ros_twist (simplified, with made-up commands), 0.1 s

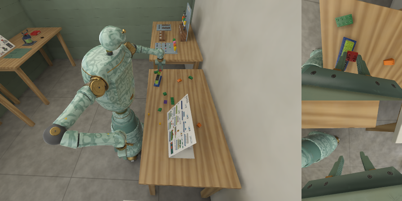R 282 -432 178, 0 0 -100, 48 -88 1, 50. L 227 586 117, 2 1 -100, 98 22 2, 31. Base. Camera 582 -706 1087, -24 62 -74, 95 32 -3

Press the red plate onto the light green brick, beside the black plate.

right_twist: {linear: {x: 0.000, y: 0.000, z: 0.000}, angular: {x: 0.00, y: 0.00, z: 0.00}}
right_gripper: {position: 0.050}
left_twist: {linear: {x: -0.034, y: -0.032, z: -0.078}, angular: {x: -0.01, y: 0.00, z: -0.29}}
left_gripper: {position: 0.000}
cmd_vel: {linear: {x: 0.000, y: 0.000}, angular: {z: 0.00}}
